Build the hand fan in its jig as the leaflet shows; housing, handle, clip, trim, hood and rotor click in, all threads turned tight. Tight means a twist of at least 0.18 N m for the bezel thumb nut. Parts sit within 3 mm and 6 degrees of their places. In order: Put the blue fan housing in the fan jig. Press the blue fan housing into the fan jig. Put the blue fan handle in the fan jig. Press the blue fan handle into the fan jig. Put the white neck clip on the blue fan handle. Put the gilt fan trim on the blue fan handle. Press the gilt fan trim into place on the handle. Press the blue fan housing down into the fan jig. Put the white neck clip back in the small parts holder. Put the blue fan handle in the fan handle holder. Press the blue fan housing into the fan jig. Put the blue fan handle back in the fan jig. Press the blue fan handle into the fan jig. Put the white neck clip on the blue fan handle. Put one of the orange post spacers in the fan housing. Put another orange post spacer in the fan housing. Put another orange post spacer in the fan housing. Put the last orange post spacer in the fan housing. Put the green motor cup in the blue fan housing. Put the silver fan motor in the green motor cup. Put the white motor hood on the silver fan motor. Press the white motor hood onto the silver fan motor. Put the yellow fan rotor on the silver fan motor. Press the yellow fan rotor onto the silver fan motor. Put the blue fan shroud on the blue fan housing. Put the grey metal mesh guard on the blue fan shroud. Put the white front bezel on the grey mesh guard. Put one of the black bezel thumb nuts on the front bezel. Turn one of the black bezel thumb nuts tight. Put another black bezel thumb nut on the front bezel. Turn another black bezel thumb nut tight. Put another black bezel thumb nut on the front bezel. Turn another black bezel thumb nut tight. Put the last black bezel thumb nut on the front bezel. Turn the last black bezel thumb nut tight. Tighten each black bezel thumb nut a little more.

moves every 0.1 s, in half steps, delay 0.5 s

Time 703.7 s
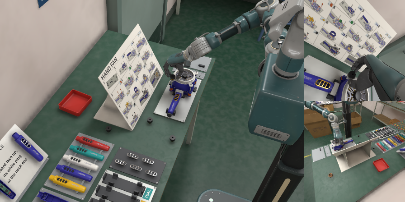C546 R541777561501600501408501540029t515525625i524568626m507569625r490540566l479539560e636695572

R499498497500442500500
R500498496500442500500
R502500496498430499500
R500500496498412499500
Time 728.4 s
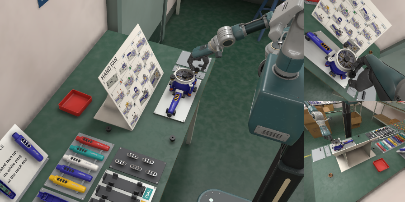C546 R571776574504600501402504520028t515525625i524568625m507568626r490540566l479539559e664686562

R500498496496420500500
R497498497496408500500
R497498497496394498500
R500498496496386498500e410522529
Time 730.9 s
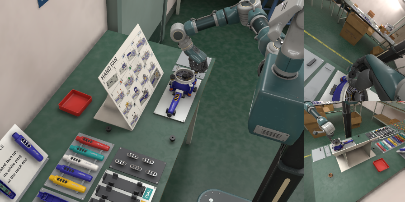C546 R570777574504600501593497463022t515528625i524566625m507565626r490540566l479539559e615696573

R501498498502504501500t501515496i499492498m500491497r500500497l501500497
R502498496502518501500r500500497
R503498497502536501500r500500497l501501498
R503498499502562501500t502515495r500500497l500500498e517498501
R501498498504584502500
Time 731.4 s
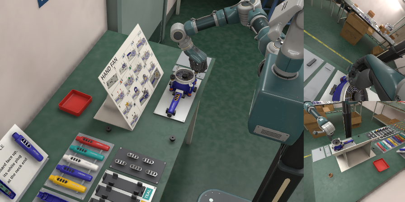C546 R570777574504600501593497463018t515530625i523564626m506562626r490540564l479539558e615696573

R501500498504602502500r500501497l500500498
R503500499504612502500
R503498499503614503500
R503498499506614502500t503515496r499501499l500501499
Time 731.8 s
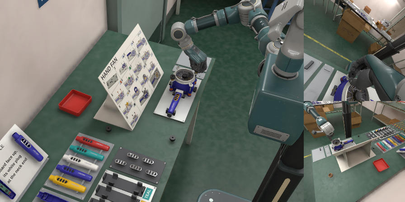C546 R570777574504600501587497452017t514530625i524563626m506562626r490540561l479540555e616696573

R503498499506614502500
R503500499506616502500
R503500499506616502500m500493497r500502499l500501499
R503498499506612502500
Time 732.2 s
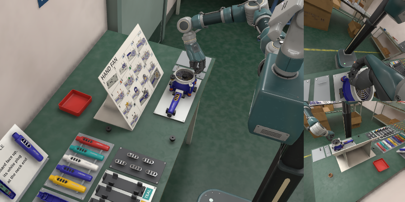C546 R570777574504600501537499407017t514530624i524563626m506561626r490541558l479540553e625696573

R503498497506600502500e574482473
R503500497506588502500
R503500497506578502500
R503500497504566502500
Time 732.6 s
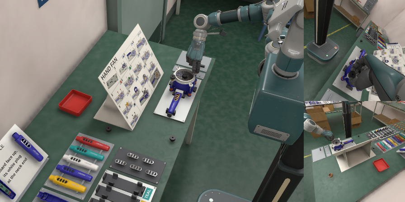C546 R570777574505600501458503409017t515530624i524563626m506561626r490541557l478541552e642693571

R504500495504556502500e524490490
R502500494504552502500
R502498494502550501500
R502500494503550499500
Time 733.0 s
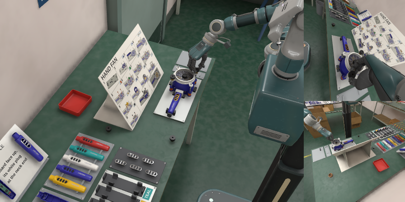C546 R570777575505600501408505461017t515530625i524563626m507561626r490543556l478542551e657689566

R502500494503554499500
R502498494504556500500e504516500
R502500496502556501500
R502500494502566501500
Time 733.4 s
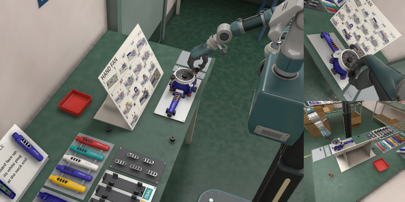C546 R571777575504600501400504503017t515530625i524563626m507561626r490543556l478542551e662686563

R500500496504584500500
R500500496504598500500
R500498496504608502500
R500500496504614502500e396518536
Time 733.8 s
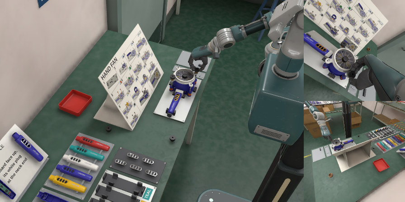C546 R571777574504600501408503539017t515530625i524563626m507562626r490543556l478542551e663687563

R500500496504616500500e380514532
R499498497504612500500
R499498497504604500500
R499498497503590499500e423506507
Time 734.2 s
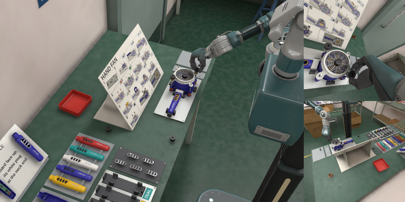C546 R571777574504600501443501582017t515530625i524563626m507562626r490543556l478542551e656690566

R499498497501568498500
R499498497501544498500
hold
R500498496500506500500
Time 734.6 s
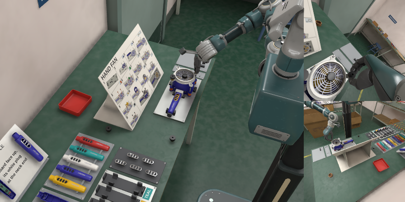C546 R571777574503600501520498598017t515530625i524563626m507562626r490543556l478542551e635693573

hold
Rt504516496
Rt502509498i499495499m499495498
Rt500502500i500499500m500499500
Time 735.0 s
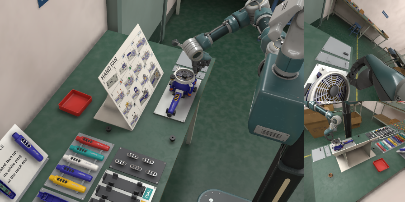C546 R571777574504600501564497577017t514530625i524563626m507562626r490543556l478542551e623695573

Rt500499500i500501500m500501500
Rt500498500i500501500m500501500
R501500498t500498499i500502499m500502499
Rt500497500i500502500m500502500
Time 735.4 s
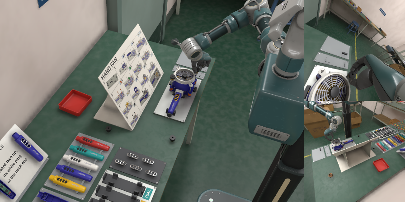C546 R571777574504600501566497575017t515530625i524563626m507562626r490543556l478542551e623695573

Rt500496500i500504500m500506500r500499502l500499502
Rt500498500i500503500m500505500r500499504l500499503
Rm500503499r500497505l501498506
Rt501500500m500500499r500499506l500499504
R501498498500494500500r500500504l500500503
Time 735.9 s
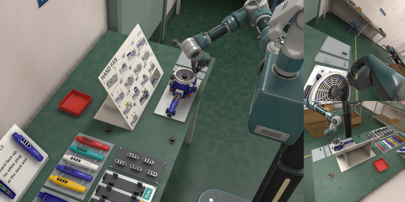C546 R571777574504600501566497575022t514528624i524565625m506564626r490543556l478542551e623695574

R501494498500480500500r500501503l500500502
R502494496498458499500i500499500r500500502
R503496497498432499500l501500501
R503498497496412498500r500499501l501500501
